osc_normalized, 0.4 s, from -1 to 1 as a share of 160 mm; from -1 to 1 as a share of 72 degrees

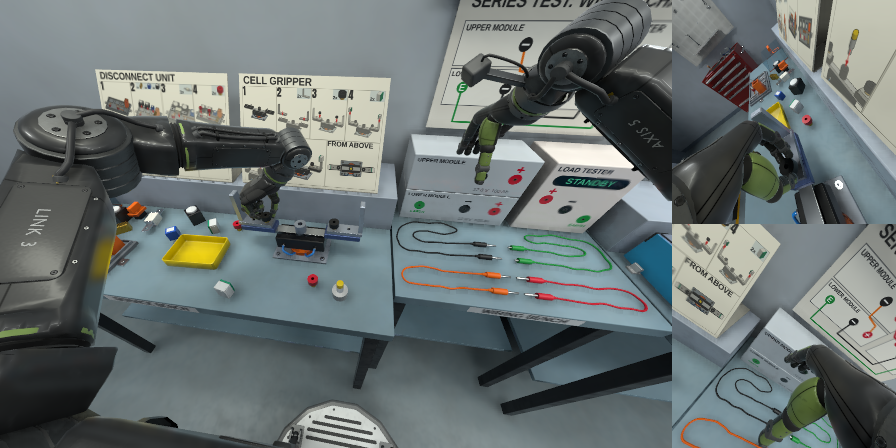R 555 -201 302, 0 0 -100, 100 0 0, 96, tips 15 -12 123, 21 106 124, 4 106 125, -13 107 122, -28 104 102. L 531 270 123, 0 0 -100, 12 -99 0, 19, tips 15 -28 124, 24 -61 125, 6 -62 124, -10 -40 60, -21 -40 54. Base. Camera 107 11 531, 71 11 -70, 15 -99 0

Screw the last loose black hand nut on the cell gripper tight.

[-0.002, -0.002, 0.001, 0.000, 0.000, 0.000, -1.00, 0.000, 0.000, 0.000, 0.000, 0.000, 0.000, 0.000, 0.000, 0.000, 0.000, 0.000, 0.000, 0.000, 0.000, 0.000, -0.003, 0.000, -0.005, -0.009, 0.003, -0.630, 0.90, -0.010, 0.053, 0.027, 0.004, -0.017, 0.010, 0.003, -0.025, 0.010, 0.001, -0.008, -0.016, -0.002, -0.006, -0.008, 0.000, 0.000, 0.000]
